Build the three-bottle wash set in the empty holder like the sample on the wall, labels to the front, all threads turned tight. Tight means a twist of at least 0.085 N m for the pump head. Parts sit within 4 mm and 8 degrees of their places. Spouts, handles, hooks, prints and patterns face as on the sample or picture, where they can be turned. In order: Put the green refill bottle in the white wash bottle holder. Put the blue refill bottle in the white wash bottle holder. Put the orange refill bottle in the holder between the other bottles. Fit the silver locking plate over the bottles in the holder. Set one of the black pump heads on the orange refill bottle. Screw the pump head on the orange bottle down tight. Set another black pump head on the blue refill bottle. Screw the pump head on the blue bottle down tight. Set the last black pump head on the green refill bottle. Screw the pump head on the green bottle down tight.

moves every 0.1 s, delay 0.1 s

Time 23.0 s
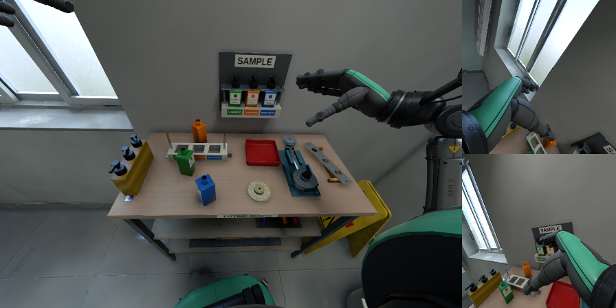C546 R545540334412544517496457590096t515488623i521606624m504606625r487607622l472604602e597594249 L435505317529543585594502467096t515512623i521394624m504394625r487393622l472396602e381533241

hold
R500497499 L500497499e502502503
R500490499e503490498 L501490498e507504510
R500481499501500500500e504480497 L501481498e511502513
R501475499e505474497 L500475499501500500500e513498513
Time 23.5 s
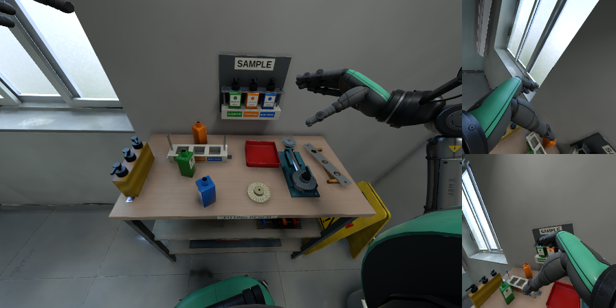C545 R545539334412544517496457590096t515488623i521606624m504606625r487607622l472604602e598594249 L435504318529543585594502467096t515512623i521394624m504394625r487393622l472396602e382536244

R501472498e507471499 L500471499e515494513
R500476499e506474498 L500476500e513493510
R500478501e504476498 L500479501e512492507
R500480501e503476497 L500481501e512492506
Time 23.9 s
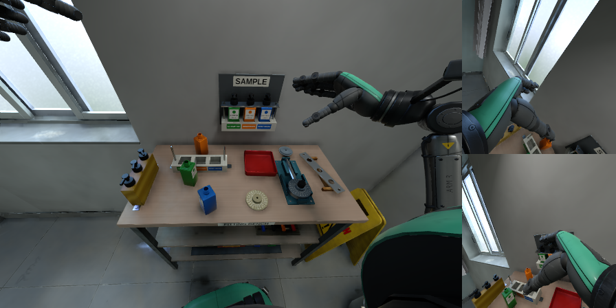C543 R543539338412543517496457590096t515488623i521606624m504606625r487607622l472604602e599594253 L434503322529543586594502467096t515512623i521394624m504394625r487393622l472396602e387545253

R499481500e503477496 L500481501e512492506
R500482500e503478497 L500482501e513494506
R500482501e503478497 L499483501e516497508
R500487501499500500500e501479494 L499487501499499500500e517501507
